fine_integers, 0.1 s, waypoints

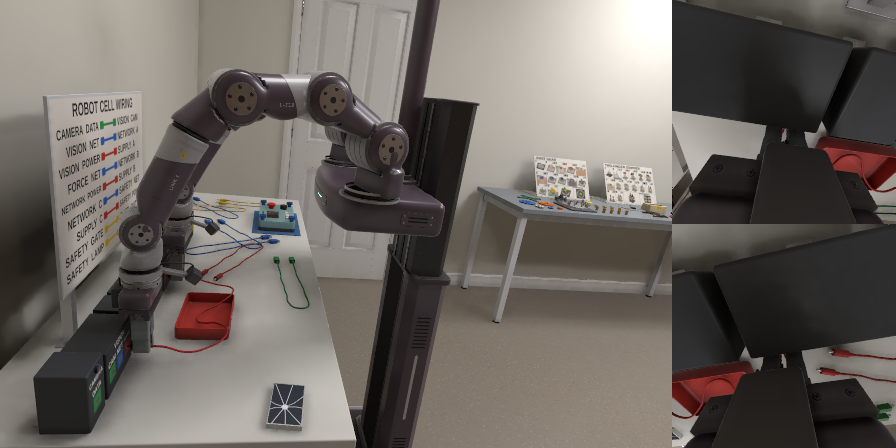R 482 31 842, -1 0 -100, 1 -100 0, 11. L 480 337 844, -1 0 -100, 1 -100 0, 11. Base. Camera 277 1055 1322, -17 -94 -29, -98 14 12
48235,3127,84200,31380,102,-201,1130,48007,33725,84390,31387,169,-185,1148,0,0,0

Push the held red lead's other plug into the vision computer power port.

48778,3054,84189,31383,56,-65,1,48497,33646,84392,31396,-42,-32,1,28,-9,-6
